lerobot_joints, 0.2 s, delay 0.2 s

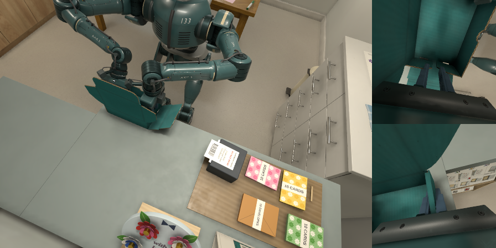R joints 103 33 -104 113 58 -75 88, 525 -102 23, 63 -1 -77, -2 -100 0, 10. L joints 107 24 -97 83 106 -91 -32, 500 85 68, 2 -1 -100, -100 1 -2, 25. Torso joints 260. Base. Camera 873 302 741, -47 -9 -88, -37 93 10
{"right_j1.pos": 103.4, "right_j2.pos": 33.4, "right_j3.pos": -104.1, "right_j4.pos": 113.1, "right_j5.pos": 57.9, "right_j6.pos": -75.0, "right_j7.pos": 87.5, "right_grip.pos": 9, "left_j1.pos": 107.5, "left_j2.pos": 23.5, "left_j3.pos": -97.5, "left_j4.pos": 83.4, "left_j5.pos": 105.7, "left_j6.pos": -90.6, "left_j7.pos": -31.5, "left_grip.pos": 23, "t1.pos": 260.4, "forward.pos": 0.0, "left.pos": 0.0, "turn_left.pos": 0.0}

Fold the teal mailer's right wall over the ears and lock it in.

{"right_j1.pos": 101.5, "right_j2.pos": 33.2, "right_j3.pos": -105.7, "right_j4.pos": 112.9, "right_j5.pos": 54.8, "right_j6.pos": -73.6, "right_j7.pos": 89.0, "right_grip.pos": 7, "left_j1.pos": 106.9, "left_j2.pos": 23.2, "left_j3.pos": -97.8, "left_j4.pos": 82.6, "left_j5.pos": 105.6, "left_j6.pos": -90.6, "left_j7.pos": -32.2, "left_grip.pos": 24, "t1.pos": 258.7, "forward.pos": 0.0, "left.pos": 0.1, "turn_left.pos": 0.0}
